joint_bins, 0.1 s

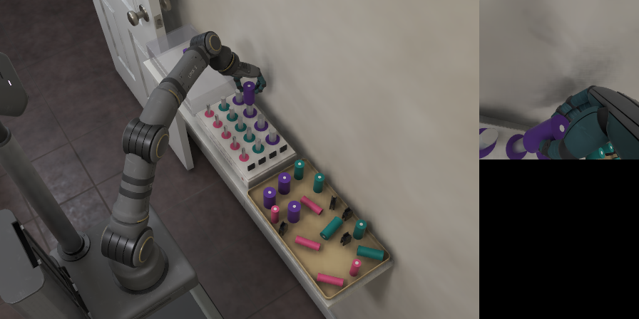R joints -33 32 0 64 -35 69 72, 563 217 154, 0 0 -100, 86 -51 0, 27, tips 13 18 104, 18 58 105, 3 58 105. Torso joints 478. Base. Camera 12 -651 1347, 28 48 -83, 83 -56 -4

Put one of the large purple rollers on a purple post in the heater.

126 127 127 131 125 127 130 39 128 128 128 128 128 128 128 128 128 128 128 128 128
